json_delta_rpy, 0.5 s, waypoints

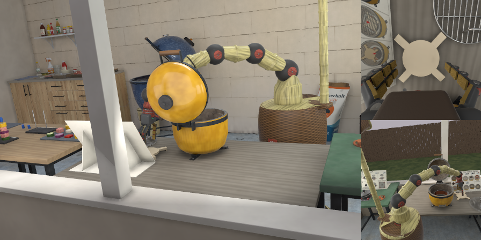R 754 -428 67, 8 -15 -99, -90 -43 -1, 132. Base. Camera 1833 1170 671, -62 -74 -25, -75 66 -11

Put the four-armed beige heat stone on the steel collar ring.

{"arm": {"position": {"x": 1.1, "y": -9.3, "z": -44.5}, "rotation": {"roll": 2.4, "pitch": -5.3, "yaw": 0.7}}}
